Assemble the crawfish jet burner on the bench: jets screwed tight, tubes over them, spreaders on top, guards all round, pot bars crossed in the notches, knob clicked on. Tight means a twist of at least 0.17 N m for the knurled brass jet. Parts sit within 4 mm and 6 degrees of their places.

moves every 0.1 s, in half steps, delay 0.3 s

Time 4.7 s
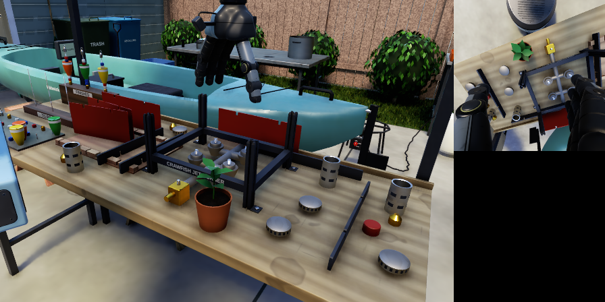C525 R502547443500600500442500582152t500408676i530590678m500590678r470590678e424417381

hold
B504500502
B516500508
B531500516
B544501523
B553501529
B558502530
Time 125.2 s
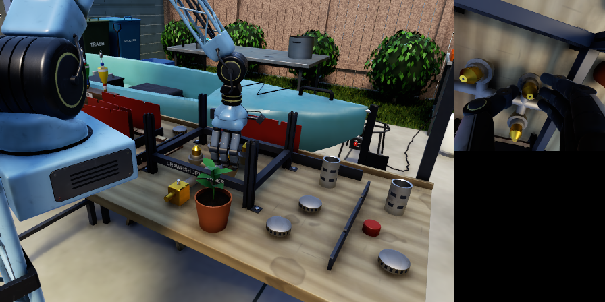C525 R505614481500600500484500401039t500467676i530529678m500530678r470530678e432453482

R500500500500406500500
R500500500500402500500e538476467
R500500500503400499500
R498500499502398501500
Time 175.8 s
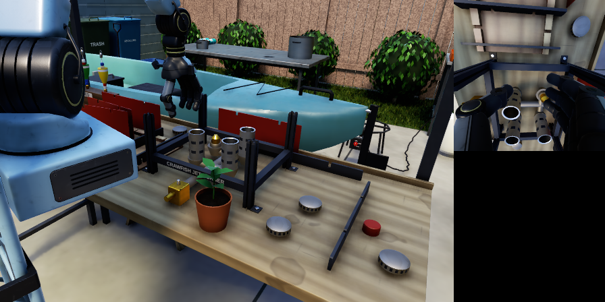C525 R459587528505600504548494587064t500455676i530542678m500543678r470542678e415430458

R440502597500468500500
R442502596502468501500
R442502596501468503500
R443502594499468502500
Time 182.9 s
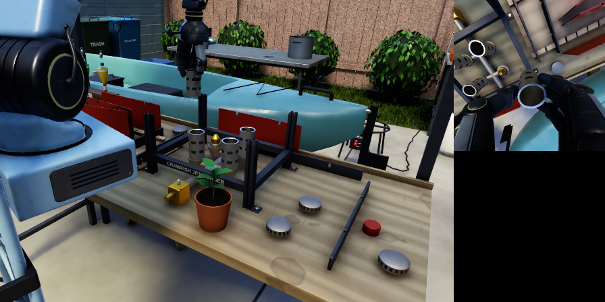C525 R475563542498600504450495587046t500468675i530524677m500538679r470524677e435428452

R550568448
R539560459
R527550469
R515534482
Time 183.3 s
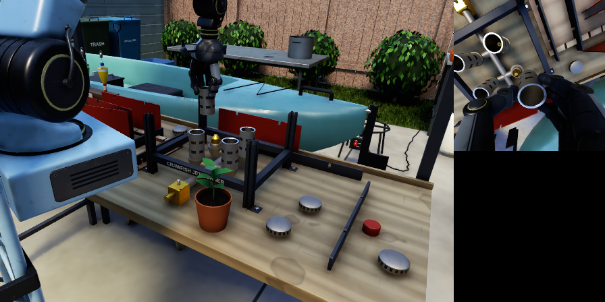C525 R488578529498600504450496587046t500468675i530524677m500538679r470524677e444431453

R508522490
R503508497
hold
hold
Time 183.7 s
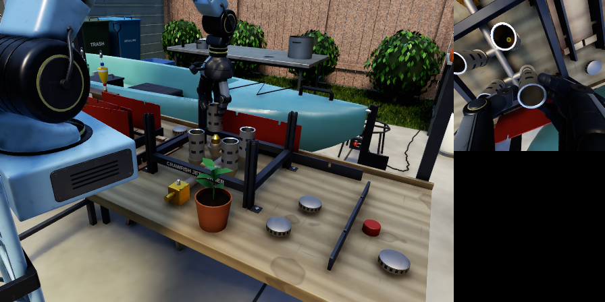C525 R493588523498600503450496587046t500468675i530524677m500538679r470524677e448434456

hold
R501502498502500501500
R501508498504500501500
R501516498506500502500e507504503
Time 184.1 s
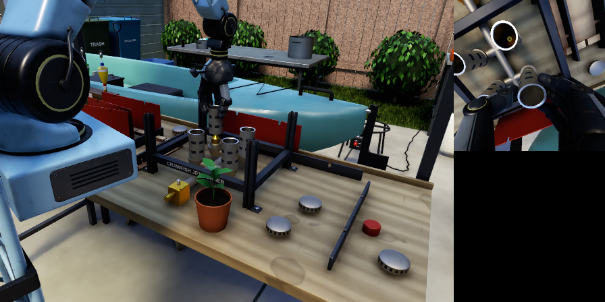C525 R493589523498600504451496587046t500468675i530524677m500538679r470524677e448434456

R501522498
R501528498502500501500
R499530497502500501500
R501530498
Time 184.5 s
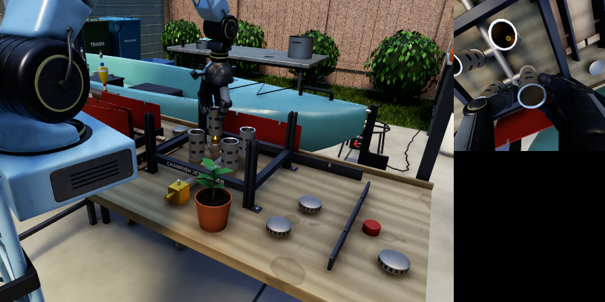C525 R493592523497600506451493587046t500468675i530524677m500538679r470524677e450435457

R500526500t500508498m500486497
R497522501t500503499m500495499r500499500
R498518499t500499500m500501500r500501500
R501512498i500501500
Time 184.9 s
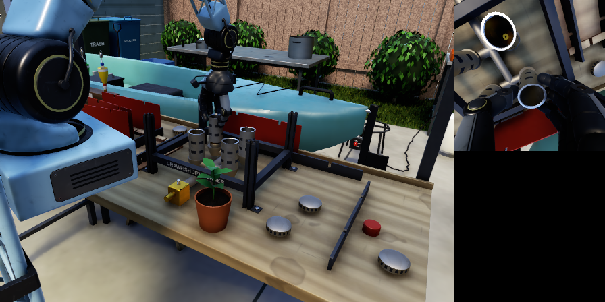C525 R493598522497600507451492587046t500468675i530524677m500538679r470524677e453438460

R500506500i500502500m500501500r500502500
R500502500t500499500r500502500
Rt500497500i500504500m500503500r500504500
Rr500503500
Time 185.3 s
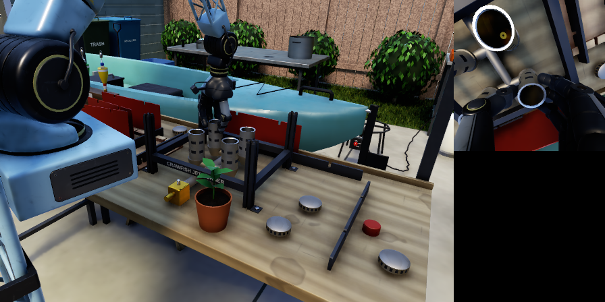C525 R493602523497600507451492587050t500466676i530524677m500539679r470525677e454440461

Rm500502500
Ri500505501m500499500r500505501
Rt500496500i500509501m500502499r500509501
Rt500493500i500512501m500504499r500511501
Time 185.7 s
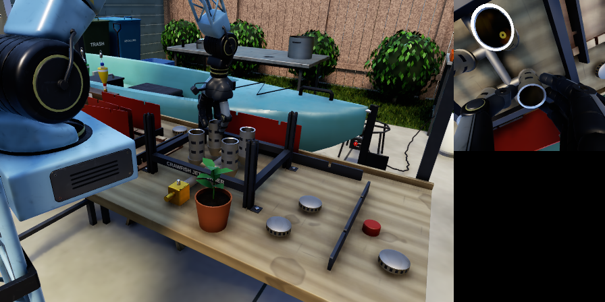C525 R493602523497600507451492587054t500464676i530528677m500542679r470529677e454440461

R500492500m500503499
R500480500m500501499
R499462504m500498500r500502500
R495446507t500497500i500502500m500499500r500502500
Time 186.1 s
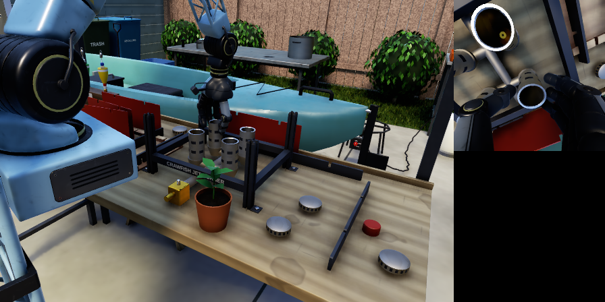C525 R493602523497600507451492587062t500459676i530539678m500544678r470539678e454439461

R487432517t500494500i500505500m500503500r500506500
R479424526498498499500t500493500i500507500m500505500r500507500
R472424541m500504500
R465428553498498499500
